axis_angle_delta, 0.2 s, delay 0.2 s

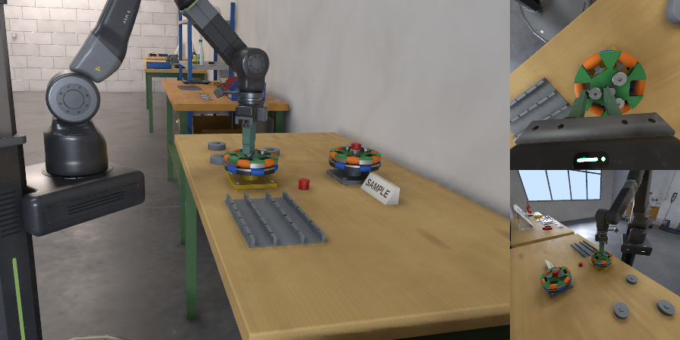R 393 -279 103, 0 0 -100, 93 37 0, 31. Base. Camera -584 -1010 388, 78 57 -27, 59 -80 3

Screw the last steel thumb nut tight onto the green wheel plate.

position: -0.1 0.0 -0.1; rotation: 0.10 0.05 0.99 0.9; gripper: 1.7
base: 0.0 0.0 0.0
